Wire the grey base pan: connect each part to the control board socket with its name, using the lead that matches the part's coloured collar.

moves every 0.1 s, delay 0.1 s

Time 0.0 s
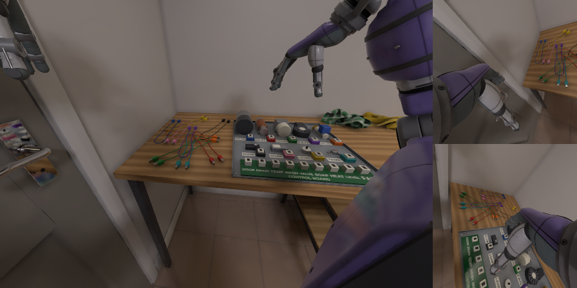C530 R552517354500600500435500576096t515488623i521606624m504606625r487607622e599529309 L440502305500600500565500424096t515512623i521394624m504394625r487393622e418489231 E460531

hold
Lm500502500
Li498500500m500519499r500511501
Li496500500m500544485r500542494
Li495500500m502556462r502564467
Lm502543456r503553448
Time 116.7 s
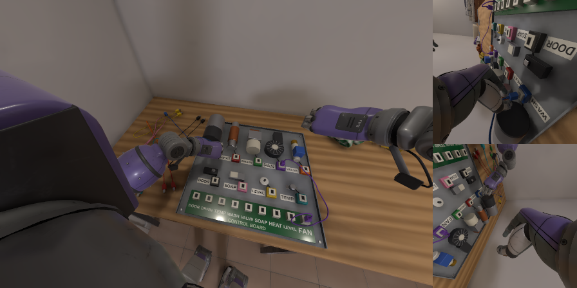C552 R569572323525567570406502533013t515527624i515567625m506544574r490540566e619519223 L499625344514569571404492527009t515470624i515436626m507456572r490459566e414593270 E528552

hold
Lt500499500i500503500
Lt500494500i500505500
Li500505500
Li501506500
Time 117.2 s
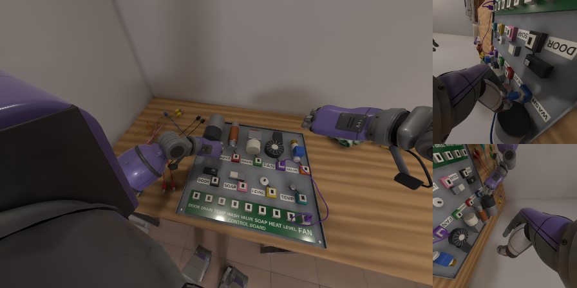C552 R569572323525567570406502533013t515527624i515567625m506544574r490540566e619519223 L499625344514569571404492527007t515469624i515438626m507456574r490459566e414593271 E528552

Lt500497500i500503500
Lt500493498i501508498m500500499r500500499
Lt500498500i500501500m499500500r500501500
L499503500t501495498i501506498
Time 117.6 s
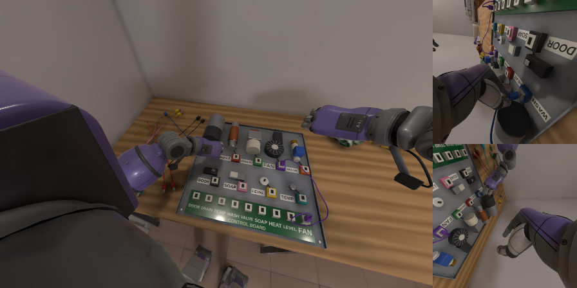C552 R569572323525567570406502533013t515527624i515567625m506544574r490540566e619519223 L499625344514569571404492527000t515463624i516444625m507456574r490459566e414593271 E528552

L498507500t501495498i501506498m500500498r500500498
L497509500m500500497
L497510500499501500500r500500497
L496513500m500500497r500499498
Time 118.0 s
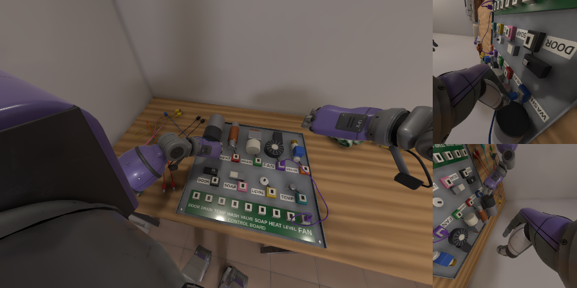C552 R569572323525567570406502533013t515527624i515567625m506544574r490540566e619519223 L499626344515568572404493527000t515460623i516446625m506456572r490460564e413592270 E528552

L496514500r500499498
L496514500
hold
hold
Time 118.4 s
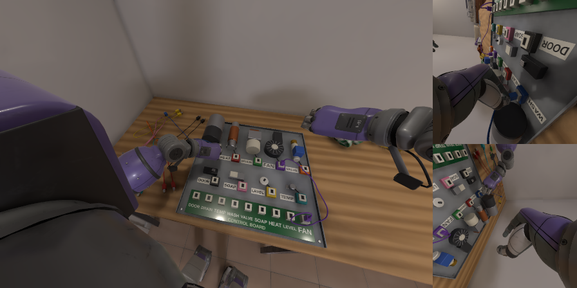C552 R569572323525567570406501533013t515527624i515567625m506544574r490540566e619520224 L498628344516568572404494528000t515460623i516446625m506456569r490459562e412592271 E528552

hold
hold
L499502502t501497500i501505499
L502495502t500503501i500499500m500500502r500501502e506503501
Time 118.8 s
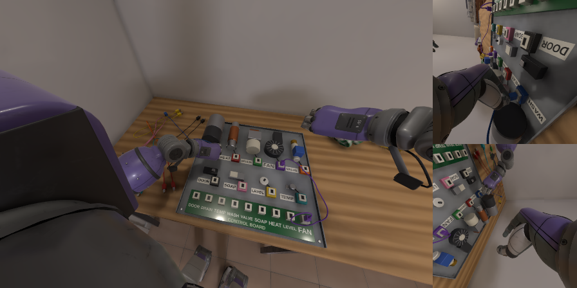C552 R569572323525567570406501533013t515527624i515567625m506544574r490540566e619520224 L498628344516568572404494528000t515460623i516446625m506456569r490459562e412592271 E528552

L502494502t500509501i499492500m500501503r500501504e506503501
L501495501t499512501i498488500m500500505r500501504e502501501
L500495497t499510501i498488501m500500502
L499489494i499493500m500500502
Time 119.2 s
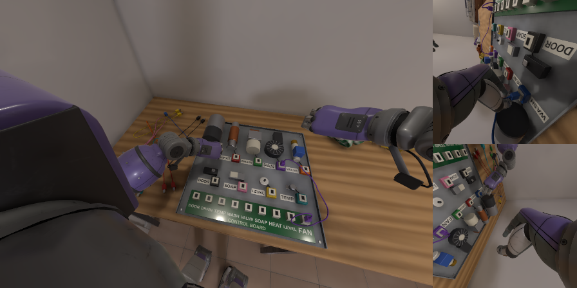C552 R569572323525567570406502533013t515527624i515567625m506544574r490540566e619519223 L499626343515569571404493528007t515469624i515438625m506457573r490460565e414592270 E528552

L498481489t500502500
L496473486
L491466491500499500500
L484461501499496501500e489489507
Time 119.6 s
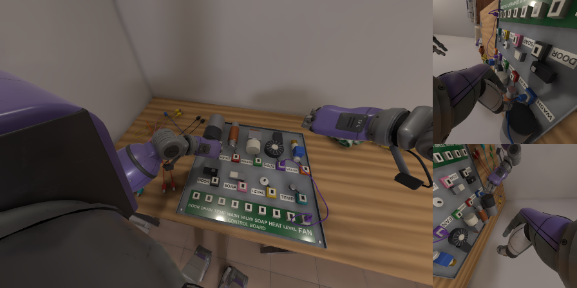C552 R569571323525567570406502533013t515527624i515567625m506544574r490540566e619519223 L497617339515569571404493528012t515472624i515434625m506457574r490460566e411591269 E528552

L475465518496491501500e492490513
L468472532494486500500e495491517
L463480541493483500500e497492518
L462486544494482500500
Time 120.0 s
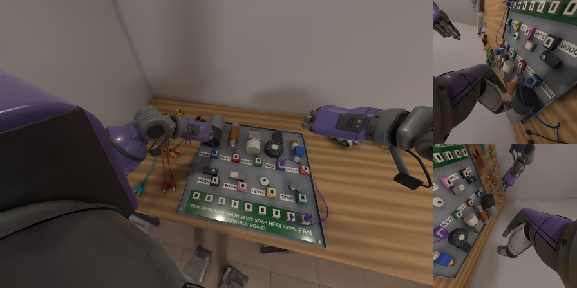C552 R569572323525567570406502533013t515527624i515567625m506544574r490540566e619519223 L486603348504573568401493514013t515472624i515434625m506457574r490460566e407587274 E528552

L461491546495481500500
L462496546495481500500
L462499547496481499500
L464502546497482499500e508498518
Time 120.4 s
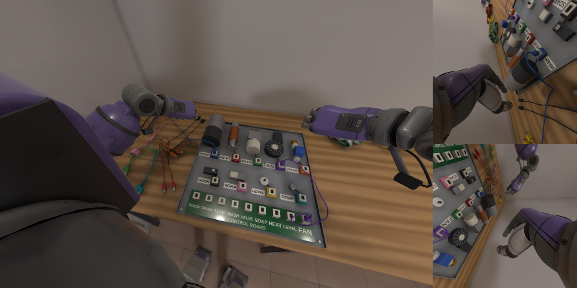C552 R569572323525567570406502533013t515527624i515567625m506544574r490540566e619519223 L469600366487578561401494488013t515472624i515434625m506457574r490460566e407583282 E528552

L463505547497482499500e510499519
L464507546497482499500e511498520
L464510546498482498500e512497520
L464512548499482498500e515497521
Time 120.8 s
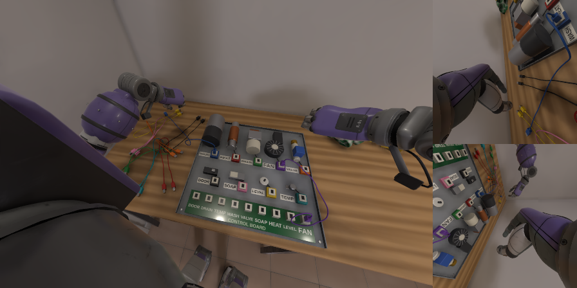C552 R569572323525567570406502533013t515527624i515567625m506544574r490540566e619519223 L453602386474582552408495462013t515472624i515434625m506457574r490460566e411582290 E528552

L465516546500483498500
L466519545500483498500
L467525544500484498500
L470530542501485498500
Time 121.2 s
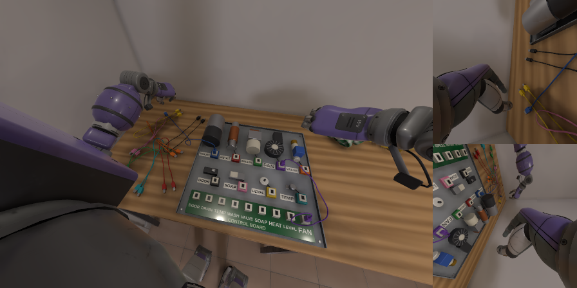C552 R569572323525567570406502533013t515527624i515567625m506544574r490540566e619519223 L438609405466584543420498440013t515472624i515434625m506457574r490460566e418580300 E528552

L477533533501490499500
L483533523501495500500
L490529513
L496523506
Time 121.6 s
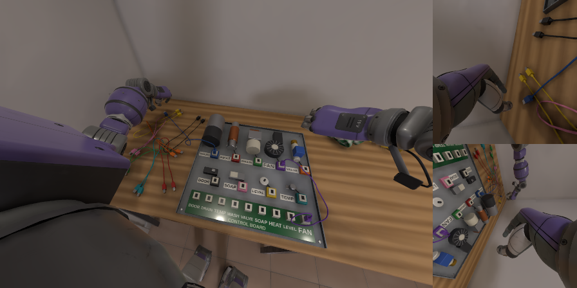C552 R569572323525567570406502533013t515527624i515567625m506544574r490540566e619519223 L428622417463585538428500431013t515472624i515434625m506457574r490460566e426577309 E528552

L500514502
hold
hold
hold
L502510492505504504500
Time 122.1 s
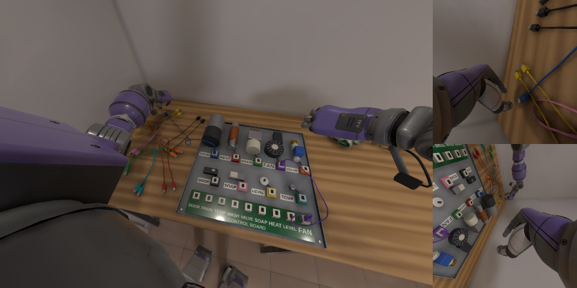C552 R569572323525567570406502533013t515527624i515567625m506544574r490540566e619519223 L428627418462584539428500431013t515472624i515434625m506457574r490460566e429576311 E528552

L504519486510508508500
L503522486512510509500
L501516494513510509500
L500515499511509509500
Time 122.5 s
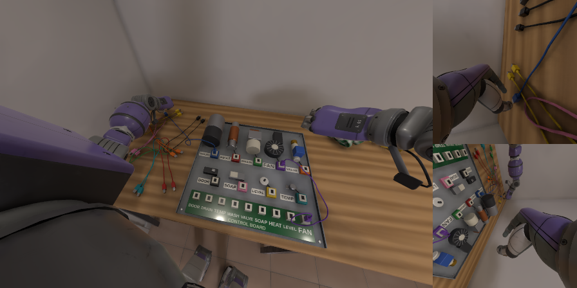C552 R569572323525567570406502533013t515527624i515567625m506544574r490540566e619519223 L429632414459576551422500438013t515472624i515434625m506457574r490460566e426582304 E528552

L499515502509507507500
L497513503
L496509504502501501500t500497500i500501500
L498504502t500495500i500503501
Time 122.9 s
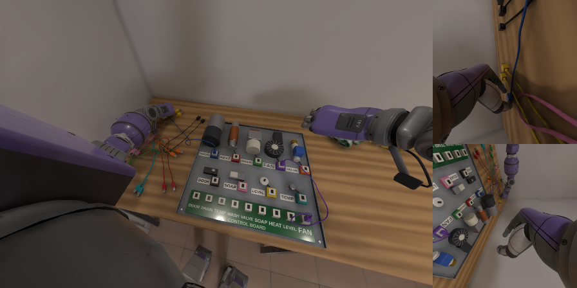C552 R569572323525567570406502533013t515527624i515567625m506544574r490540566e619519223 L428638415458564564416500446013t515472624i515434625m506457574r490460566e426583302 E528552

Lt500495500
Lt500495500i500504500
Lt500496500i501506500
Lt500496500i501506500
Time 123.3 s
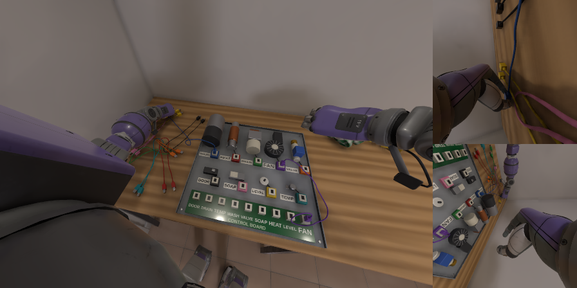C552 R569572323525567570406502533013t515527624i515567625m506544574r490540566e619519223 L428639416458564565416500446006t515468624i515436626m506457574r490460566e426583303 E528552

Lt500499500i500502500
Lt501495498i501505498m500500499r500500499
Lt501490496i501509496m500500497r500500497
Lt501488496i502511496
